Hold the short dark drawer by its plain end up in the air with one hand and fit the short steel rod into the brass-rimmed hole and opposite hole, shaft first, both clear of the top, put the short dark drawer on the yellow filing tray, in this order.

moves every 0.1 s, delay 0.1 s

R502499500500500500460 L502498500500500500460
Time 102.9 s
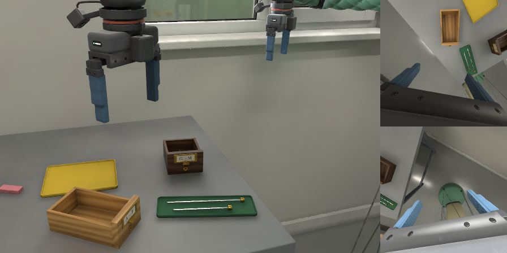C524 R569561530500600500556500583110e635518637 L474553389500600500556500583110e571472310

R499501493500499501460 L503501507500499500460
R494506483500497501460 L505505517500496499460
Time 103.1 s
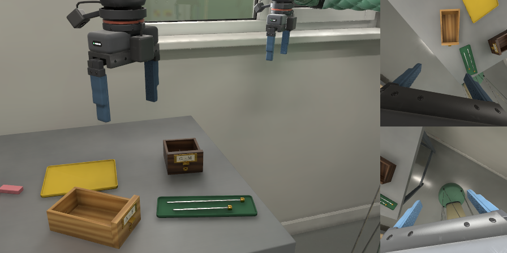C524 R569561530500600500556500583104e635518637 L475553390500600500556500583093e571472310

R488511470501495502460 L507511529499494498463
R484515460501493503474 L508516539499492497500
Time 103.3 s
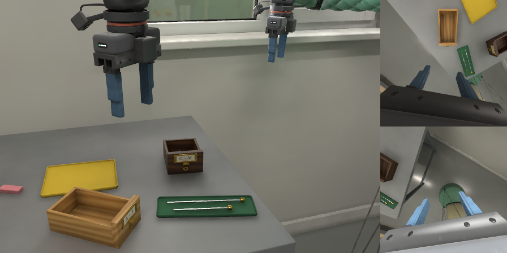C524 R567563525499600500554500584061e631519634 L476555395501600500553499585054e569475311

R484514461500493503500 L508515538500492497500
R489509470500495502500 L507510528500494498500
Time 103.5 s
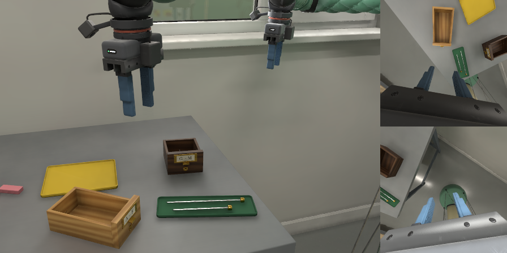C524 R563567516497600501549501587046e623521628 L477559404504600499547499588045e562484312

R494507477500496502500 L508506523500495499500
R495506479500496502500 L509505520500495499500e480585509
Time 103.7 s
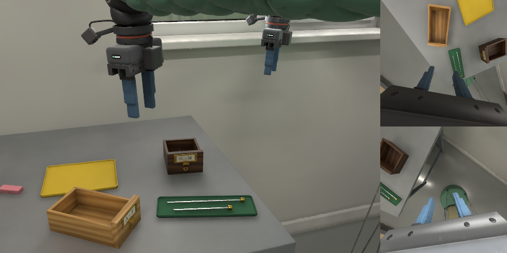C524 R560569509496600501546501589046e617523623 L477562410506600500543498590045e558494313

R493507477500496502500 L508507522499495499500e479597515
R489509472501496502500 L507511526499494498500e477598525
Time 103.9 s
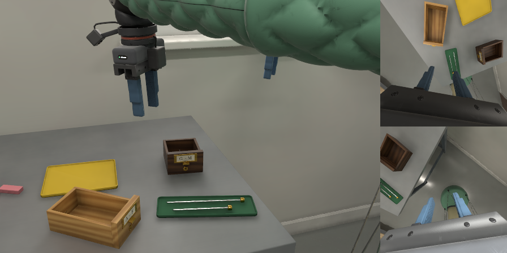C524 R559570505495600501543501590046e613524620 L479563414507600499540498592045e554506314

R487512467501495502500 L507513533500494498500e475590534
R485514464500494503500 L507515536500493498500e476571538
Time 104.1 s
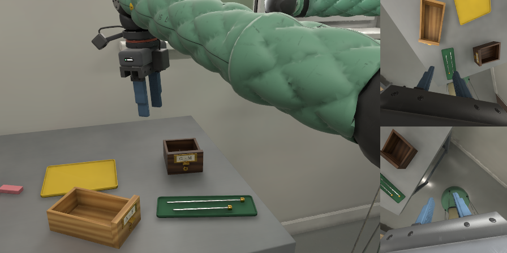C524 R556573498493600502540501592046e608525615 L480566420508600499535498594045e551525318

R484514459500493503500e471507464 L509516542499491497500e476557540
R483515455501492503500e469506459 L511516547499491497500e475536538
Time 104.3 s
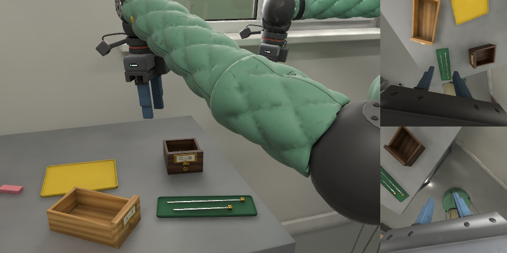C524 R552577489492600501535502593046e603526608 L481570429510599500529497596045e546539325

R483516453501492504500e470508456 L511516547499491497500e475516534
R482516452500492504500e473510455 L510516546500490497500e476506531
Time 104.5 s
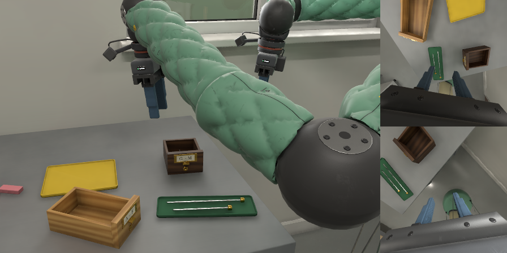C524 R547580479490599502530501595046e596527599 L483574439513599499523498597045e541547333

R482516453500492503500e475510455 L509517545500490497500e478505530
R482516453500492503500e477510455 L510517544500490497500e479513535
